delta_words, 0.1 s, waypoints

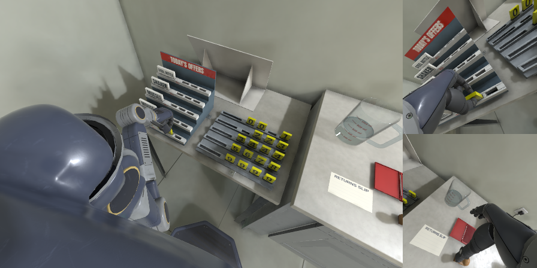R 543 351 158, 0 100 0, 53 0 85, 96, tips 15 -12 123, 21 106 124, 4 106 125, -13 107 122, -28 104 102. L -146 605 445, 2 100 5, -46 5 -88, 5, tips 16 -32 124, 16 -59 125, 6 -45 63, -10 -43 56, -22 -42 51. Base. Head 32 56. Camera 1470, 0 83 56, 100 0 0

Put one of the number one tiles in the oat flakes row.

R right 0 tipaway 0 L right 6 up 29 near 1 open 5t500503500i499494500m500502503r500501503l500501504 B500500499 E499500
